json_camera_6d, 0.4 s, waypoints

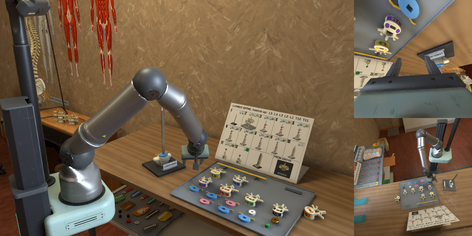R 69 194 1430, -5 54 84, -100 4 -8, 63. Base. Camera 754, -1 -94 -33
{"arm": {"position": [0.069, 0.194, 1.430], "rotation": [0.072, 0.842, -0.534, -0.996, 0.035, -0.079], "gripper": 0.063}, "base": [0.000, 0.000, 0.000]}

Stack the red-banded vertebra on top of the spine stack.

{"arm": {"position": [0.146, 0.212, 1.365], "rotation": [-0.279, 0.828, -0.487, -0.934, -0.116, 0.338], "gripper": 0.063}, "base": [0.000, 0.000, 0.000]}
